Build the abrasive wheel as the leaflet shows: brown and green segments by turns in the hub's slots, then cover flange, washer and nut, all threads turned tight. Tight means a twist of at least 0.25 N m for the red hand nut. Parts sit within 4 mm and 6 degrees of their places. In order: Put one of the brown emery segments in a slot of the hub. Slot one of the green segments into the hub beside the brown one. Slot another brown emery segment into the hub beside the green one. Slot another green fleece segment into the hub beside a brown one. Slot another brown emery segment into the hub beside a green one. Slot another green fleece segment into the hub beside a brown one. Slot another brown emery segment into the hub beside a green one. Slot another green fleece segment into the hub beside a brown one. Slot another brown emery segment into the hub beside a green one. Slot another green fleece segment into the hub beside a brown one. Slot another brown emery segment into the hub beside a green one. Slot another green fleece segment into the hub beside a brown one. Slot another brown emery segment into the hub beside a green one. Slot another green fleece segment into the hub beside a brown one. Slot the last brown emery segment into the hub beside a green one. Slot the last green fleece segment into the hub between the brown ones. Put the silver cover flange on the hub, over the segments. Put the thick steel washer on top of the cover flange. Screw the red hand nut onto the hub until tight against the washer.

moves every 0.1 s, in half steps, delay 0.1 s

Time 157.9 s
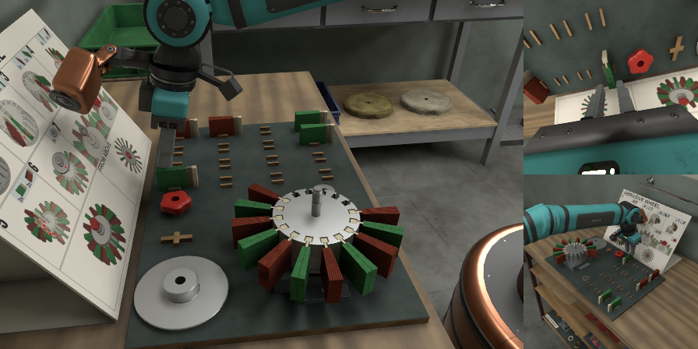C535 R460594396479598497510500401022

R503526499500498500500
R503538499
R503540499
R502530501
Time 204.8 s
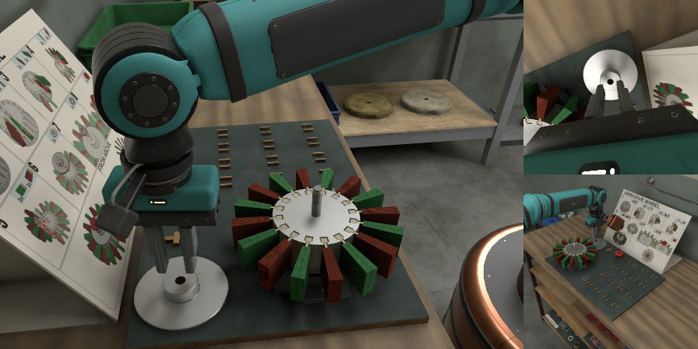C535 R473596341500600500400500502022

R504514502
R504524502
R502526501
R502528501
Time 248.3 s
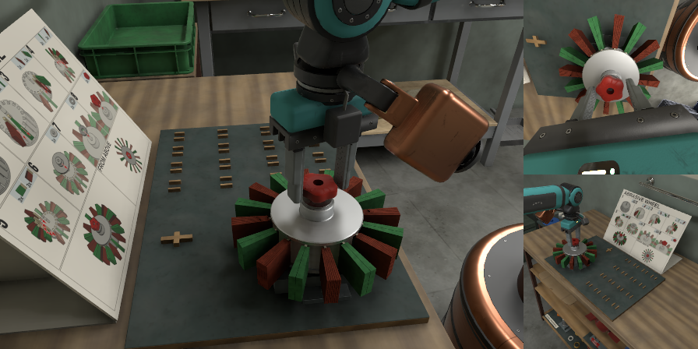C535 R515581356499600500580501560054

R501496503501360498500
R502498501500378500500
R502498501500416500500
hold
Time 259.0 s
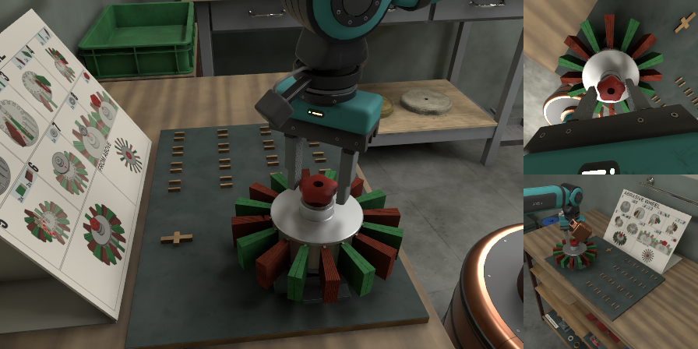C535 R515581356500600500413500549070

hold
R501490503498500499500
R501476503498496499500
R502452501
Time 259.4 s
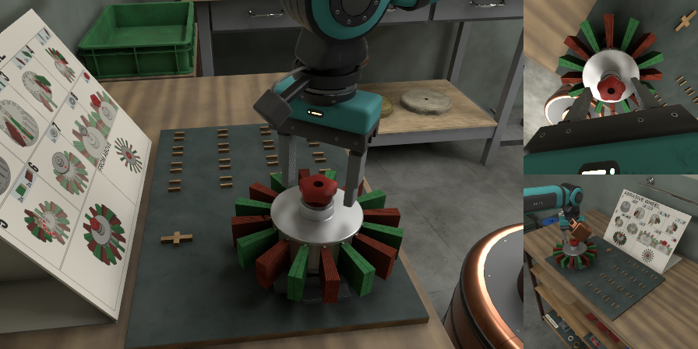C535 R515580356500600500413500549070

R504426502
R502402501
R504386502
R501388503
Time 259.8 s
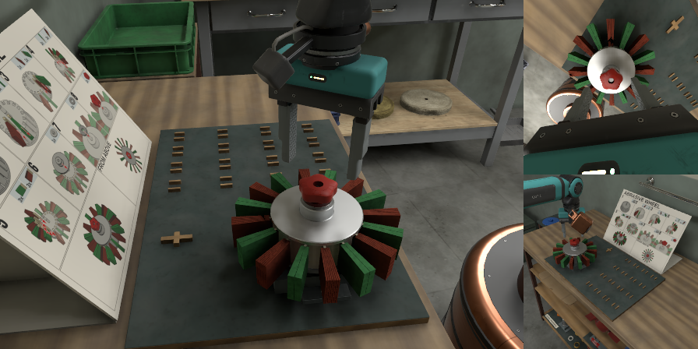C535 R515567356501600500412501548070

R502402501
R501430503
R502460501
hold
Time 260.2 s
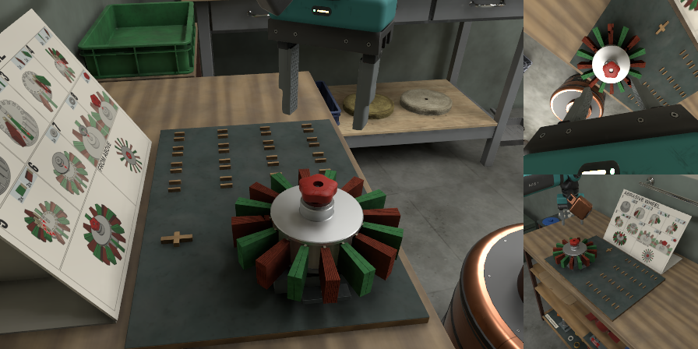C535 R515555356501600500412501548070

R504492502
hold
hold
hold
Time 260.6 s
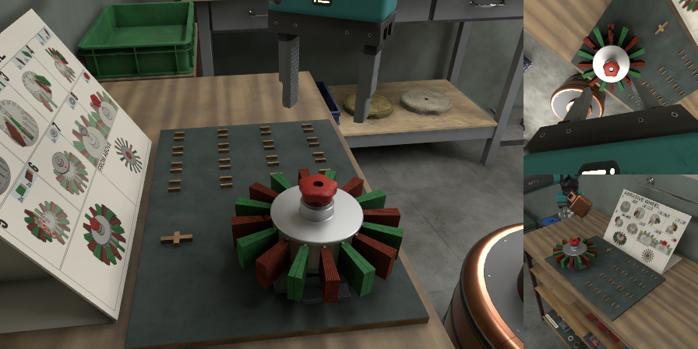C535 R515553356501600500412501548070

hold
hold
hold
hold
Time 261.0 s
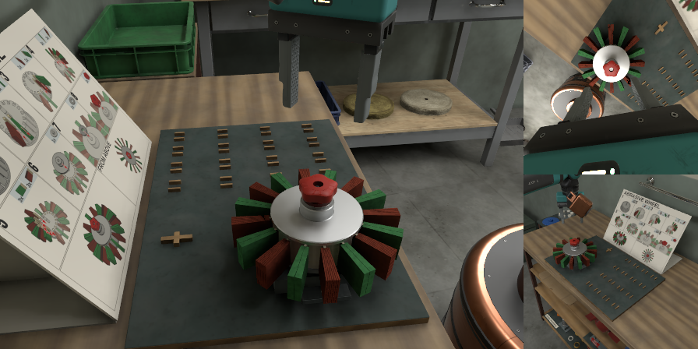C535 R515553356501600500412501548070

hold
hold
hold
hold
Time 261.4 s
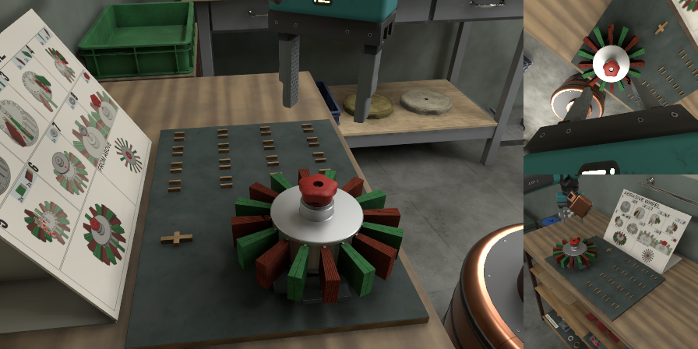C535 R515553356501600500412501548070

done
